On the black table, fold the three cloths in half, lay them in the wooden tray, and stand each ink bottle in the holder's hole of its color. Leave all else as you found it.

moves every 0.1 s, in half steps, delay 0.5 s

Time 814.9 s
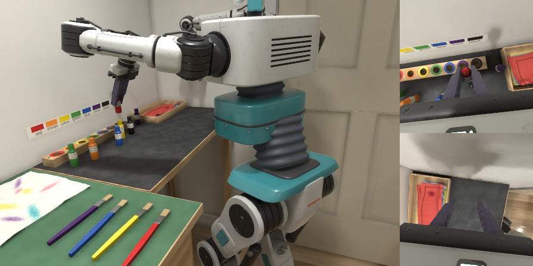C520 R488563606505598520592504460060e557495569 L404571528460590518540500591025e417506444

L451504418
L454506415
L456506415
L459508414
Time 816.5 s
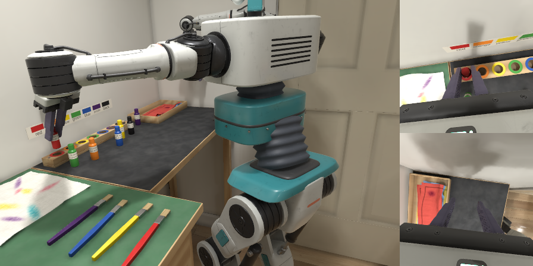C520 R488563606505598520592504460060e557495569 L371585470460590518540500591025e428521389

hold
L503504500
L506508499
L503510500
L502512501
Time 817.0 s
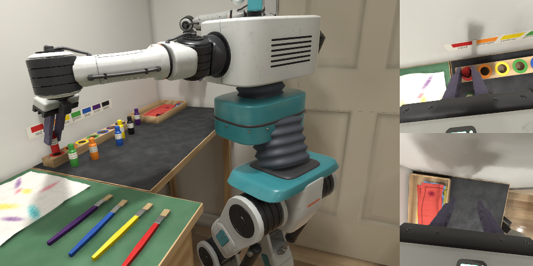C520 R488563606505598520592504460060e557495569 L371585470460590518540500592025e428521389

L500512500
L500510500
L500510500
L500510500
L500512500
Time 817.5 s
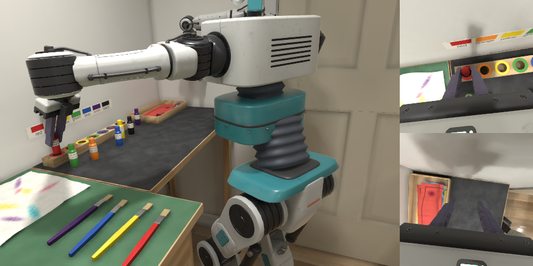C520 R488563606505598520592504460060e557495569 L372587470460590518540500592025e428521389

L500512500
L500510500
L500510500
L500512500
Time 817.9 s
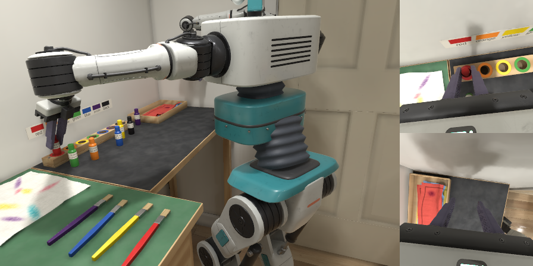C520 R488563606505598520592504460060e557495569 L372590470460590518540500592025e428522389

L500512500
L501514498
L500502500
hold
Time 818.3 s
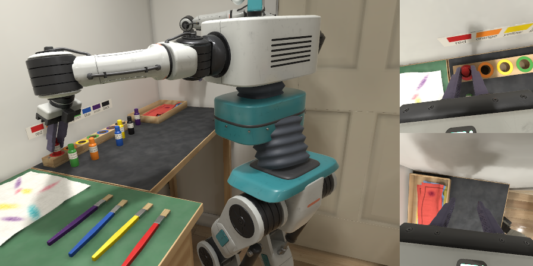C520 R488563606505598520592504460060e557495569 L372592470460590518540500592025e428522389

hold
hold
hold
hold
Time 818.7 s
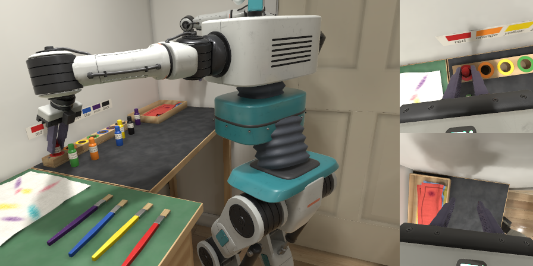C520 R489563606504598520592504460060e557495569 L372593470459590518540500592025e428522389

L501502498500500500515
L501502498498500499500
hold
hold
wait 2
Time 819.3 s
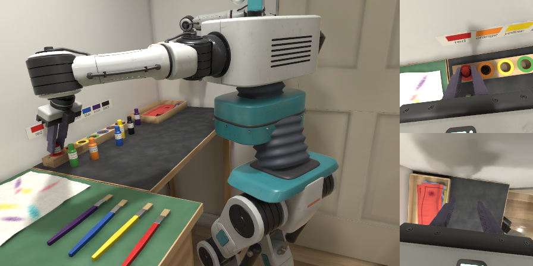C520 R488563606505598520592504460060e557495569 L372593470460590518540500592025e428522389

L500492500
L503482500
L507470498502500501503
L511460496
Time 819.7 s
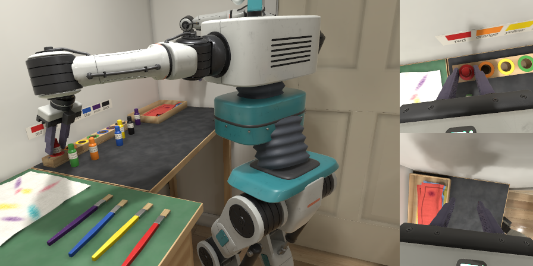C520 R488563606505598520592504460060e557495569 L372593470460590517540501592040e428522390

L520456491
L529456487
L541464479
L553476474
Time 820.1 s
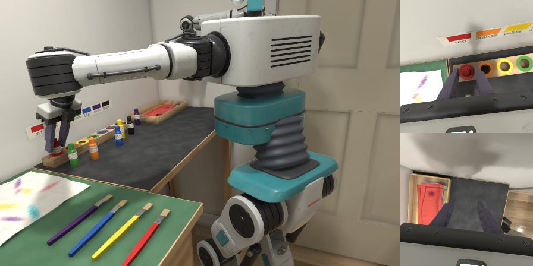C520 R488563606505598520592504460060e557495569 L373589469460590518540500592040e428522389

L561490467
L562502466
L555516471
L542526478e528512476
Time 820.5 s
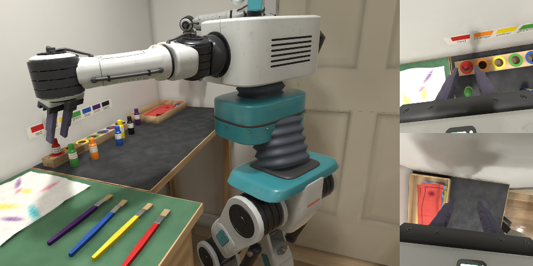C520 R488563606505598520592504460060e557495569 L379581466459590518540500592043e432522384

L519538490
L496546502
L482550506
L477544509
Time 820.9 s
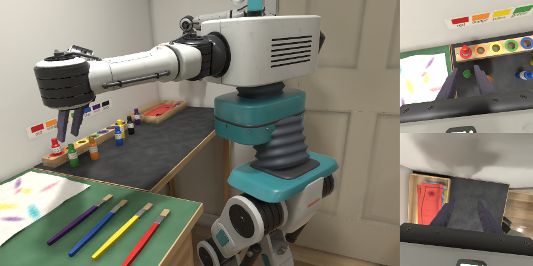C520 R488563606505598520592504460060e557495569 L393581459459590518540500592043e440524375

L480532509
L485520509
hold
hold
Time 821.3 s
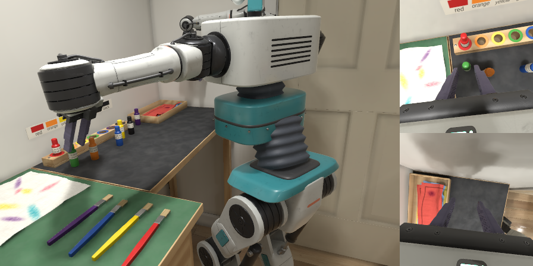C520 R488563606505598520592504460060e557495569 L393590459460590518540500592043e440524375

L500500500
hold
L500500500500498500497
hold
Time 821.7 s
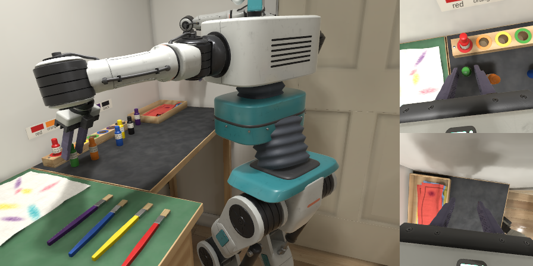C520 R488563606505598520592504460060e557495569 L389595460460590518540500592043e438524377

hold
hold
L500500500500500500497
hold
L500500500500500500497
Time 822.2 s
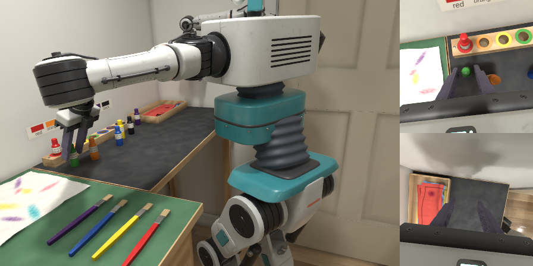C520 R488563606505598520592504460060e557495569 L389595460459590517539500592043e437524377

hold
L500500500500500500497
hold
L500500500500500500497
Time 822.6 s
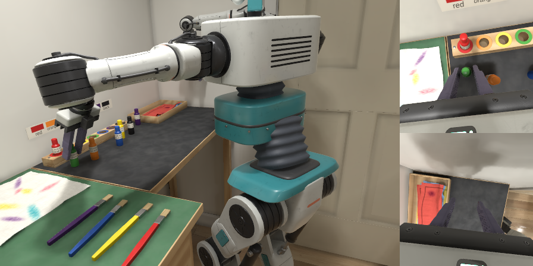C520 R488563606505598520592504460060e557495569 L389595460459590517539500592037e437524377

hold
L500500500500500500497
hold
L500500500500500500497
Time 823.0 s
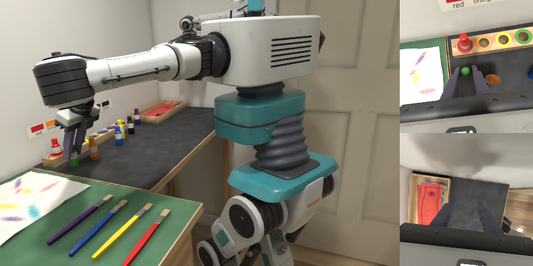C520 R488563606505598520592504460060e557495569 L389595460459590517539500592028e437524377

hold
hold
L500500500500500500497
hold
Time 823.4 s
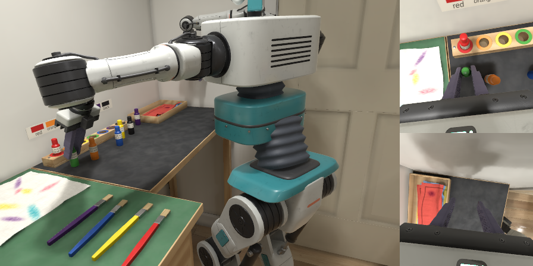C520 R488563606505598520592504460060e557495569 L389595460459590517539500592025e437524377

hold
L500492500
L500484500
L499472502500502500500
L499462507
L500458531
L498462558
L497474573
L499488577
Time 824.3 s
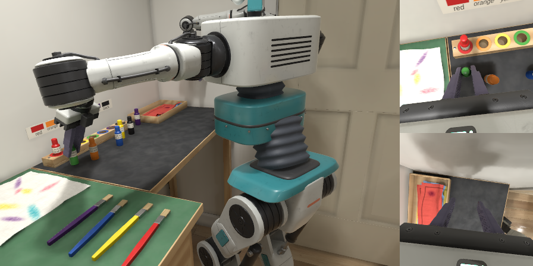C520 R488563606505598520592504460060e557495569 L389590461460590518540500592025e438524377

L499494577
L499498577
L499500577e466484573
L499502577e470482577
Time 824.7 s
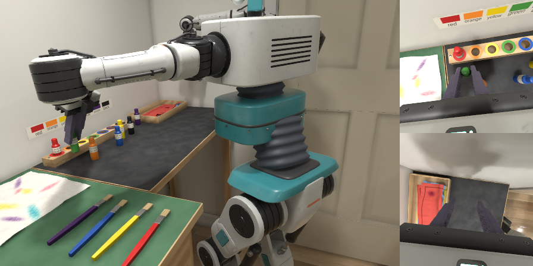C520 R488563606505598520592504460060e557495569 L389584471460590518540500592025e430522386

L498502578e474484575
L499504577
L499504567
L499504551
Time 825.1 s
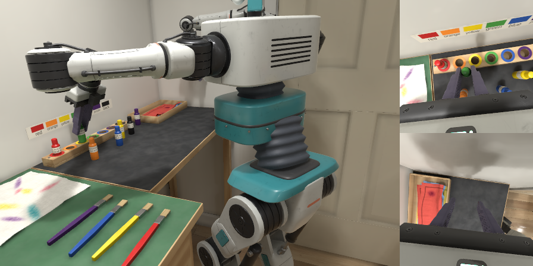C520 R488563606505598520592504460060e557494569 L389583488460590517540500592025e421519402

L500506528
L500508510
L499506502
L500502500
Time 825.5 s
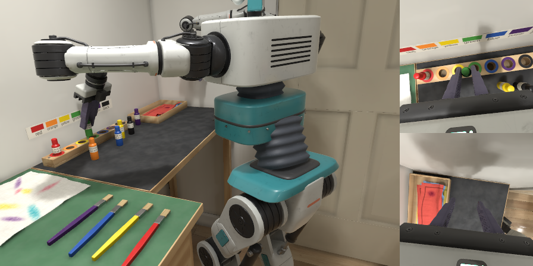C520 R488563606505598520592504460060e557495569 L388584504460590517540501592025e416516418

hold
hold
hold
L501504498
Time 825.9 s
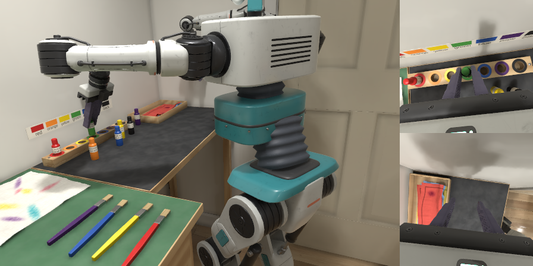C520 R488563606505598520592504460060e557495569 L388585508460590517540500592025e416516422

L501508498
L501510498
L500512500
L500512500
L500512500
L500510500
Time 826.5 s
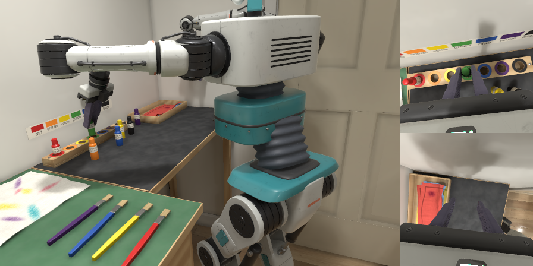C520 R488563606505598520592504460060e557495569 L388586508460590518540500592025e416517422

L500510500
L500512500
L500512500
L500512500
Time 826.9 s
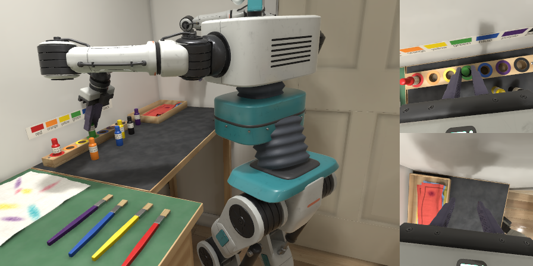C520 R488563606505598520592504460060e557495569 L388588508460590518540500592025e416518422

L500510500
L500510500
L500510500
hold
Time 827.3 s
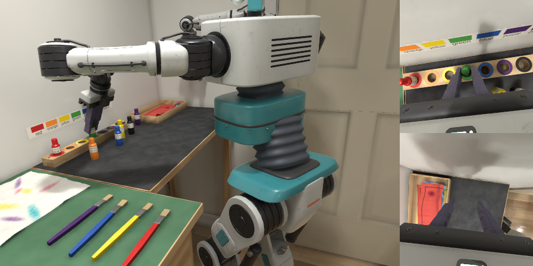C520 R488563606505598520592504460060e557495569 L388591508460590518540500592025e416518422

L500502500500500500500
hold
hold
hold
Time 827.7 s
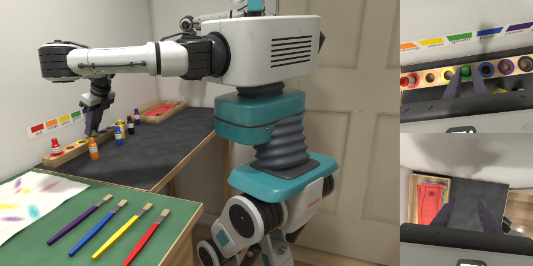C520 R489563606504598520592504460060e557495569 L388593508459590518540500592025e416519422

hold
hold
L500502500501500498515
hold
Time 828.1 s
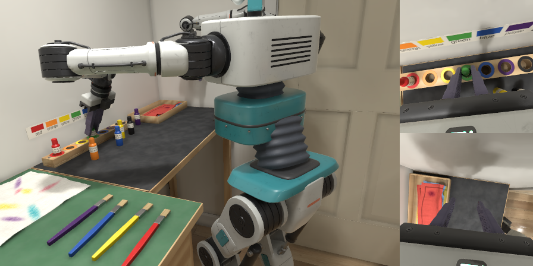C520 R488563606505598520592504460060e557495569 L388593508459590518540500592025e416519422

hold
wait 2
L500498500
hold
hold
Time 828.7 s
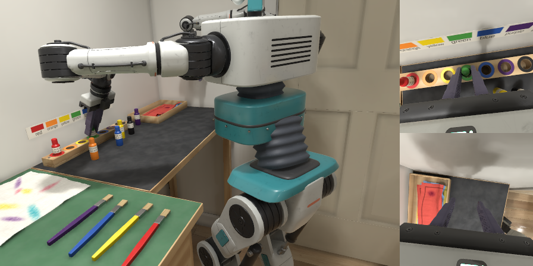C520 R488563606505598520592504460060e557495569 L388593508460590518540500592031e416519422

hold
L500494500500500500503
L503484500
L508470496499500502500
L512460495
L520456491
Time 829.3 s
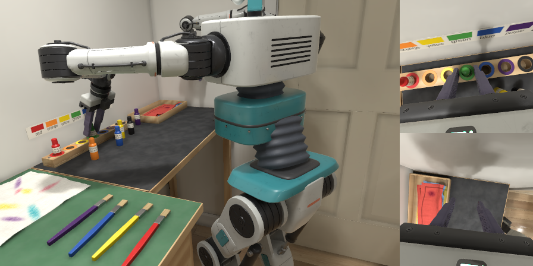C520 R488563606505598520592504460060e557495569 L388593508460590518540500592040e416519422

L531458487
L546468486
L557480485
L562488484498498499500
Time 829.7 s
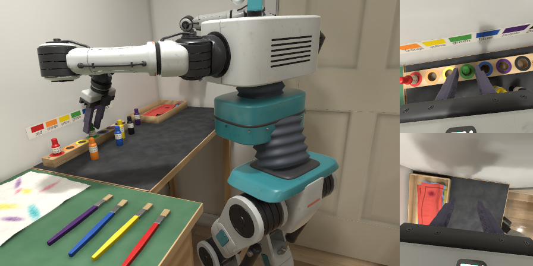C520 R488563606505598520592504460060e557495569 L390586507459589518540500591043e416518421

L566494482
L573502480
L576510480e499494507
L562518484
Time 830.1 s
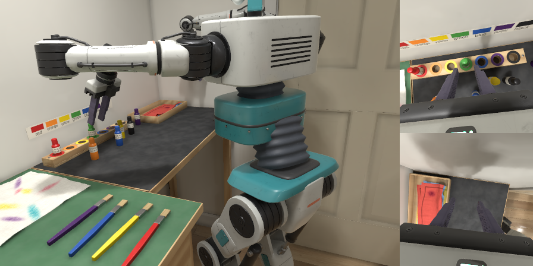C520 R488563606505598520592504460060e557495569 L399580504459589518540500591043e416516418

L543524489
L518536497
L496546505
L482548509
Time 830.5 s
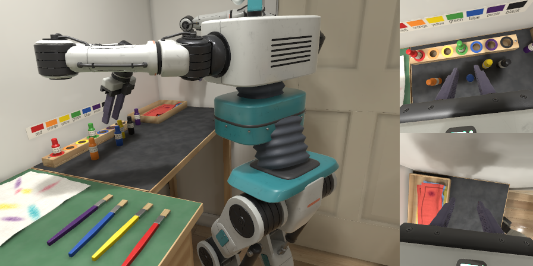C520 R488563606505598520592504460060e557495569 L417580500459590517540501592043e416515419

L477544509
L480532509
L485520506
L493510502
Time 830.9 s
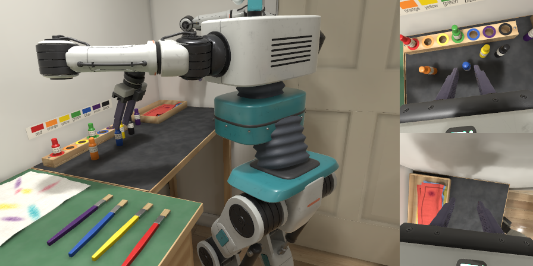C520 R488563606505598520592504460060e557495569 L419589500459590517539501592043e416518420

hold
L500500500
hold
L500500500500500500497
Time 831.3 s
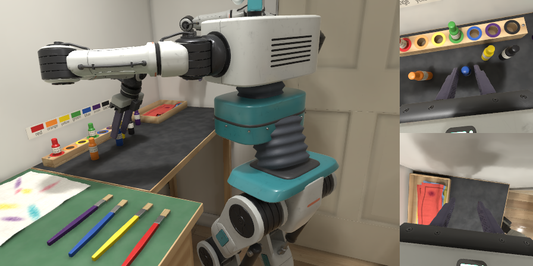C520 R488563606505598520592504460060e557495569 L416595501459590517540501592043e416520421

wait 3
L500500500500500500497
hold
L500500500500500500497
hold
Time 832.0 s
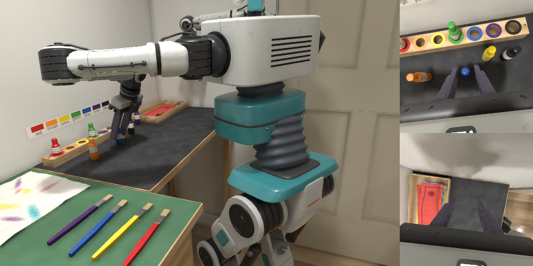C520 R488563606505598520592504460060e557495569 L415595501459590517540501592040e416520421

L500500500500500500497
hold
L500500500500500500497
hold
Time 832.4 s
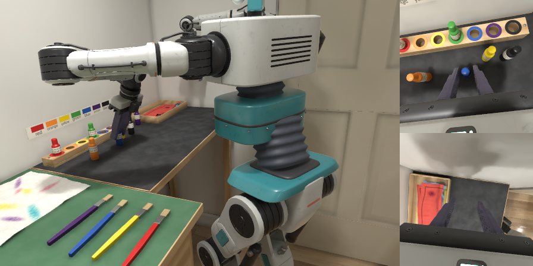C520 R488563606505598520592504460060e557495569 L415595501459590517540501592034e416520421

L500500500500500500497
hold
L500500500500500500497
hold
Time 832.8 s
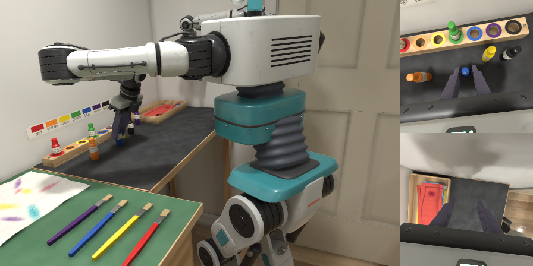C520 R488563606505598520592504460060e557495569 L415595501459590517540501592028e416520421

L500500500500500500497
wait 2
L500492500
L500482500
L500470500
L496462505
L479458519e499478504
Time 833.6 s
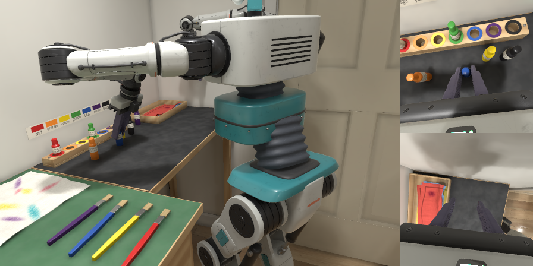C520 R488563606505598520592504460060e557495569 L415595501459590517540501592025e416520421

L461460535500502500500
L449472546
L445488551500500500500
L444498552
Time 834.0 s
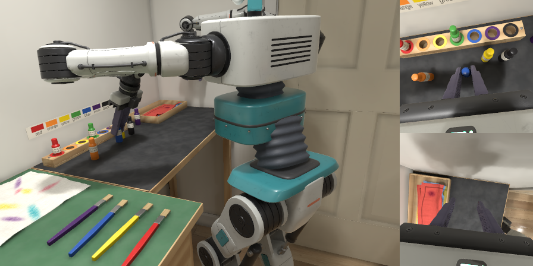C520 R488563606505598520592504460060e557495569 L415589502459590517540500592025e416519421

L445502551
L452506543
L462508533
L478508521
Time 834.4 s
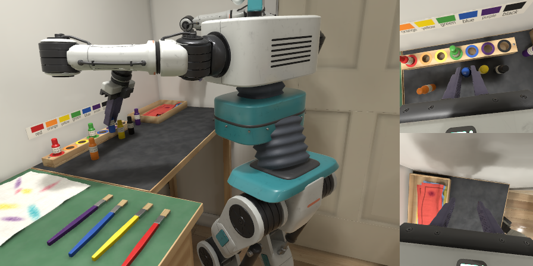C520 R488563606505598520592504460060e557495569 L403583512460590517540501592025e415516426

L494508508e501494506
L500506500e500496500
hold
hold
